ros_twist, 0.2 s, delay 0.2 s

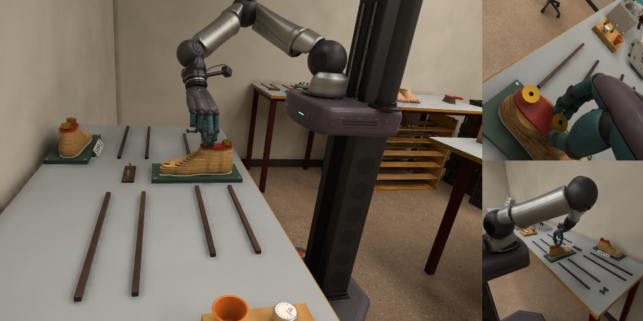R 426 97 106, 0 0 -100, -24 97 0, 20, tips 15 30 125, 24 64 126, 6 65 126, -10 43 56, -22 41 51. Base. Camera 561 948 378, -25 -90 -35, -97 23 10

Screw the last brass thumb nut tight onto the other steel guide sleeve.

twist: {linear: {x: 0.000, y: -0.002, z: 0.001}, angular: {x: 0.00, y: -0.01, z: 2.15}}
gripper: {position: 0.034}
thumb: {thumb_x: 0.000, thumb_y: -0.010, thumb_z: 0.000}
index: {index_x: -0.002, index_y: 0.010, index_z: -0.002}
middle: {middle_x: 0.000, middle_y: 0.002, middle_z: 0.000}
ring: {ring_x: 0.000, ring_y: -0.011, ring_z: 0.021}
little: {little_x: 0.004, little_y: -0.010, little_z: 0.016}
cmd_vel: {linear: {x: 0.000, y: 0.000}, angular: {z: 0.00}}
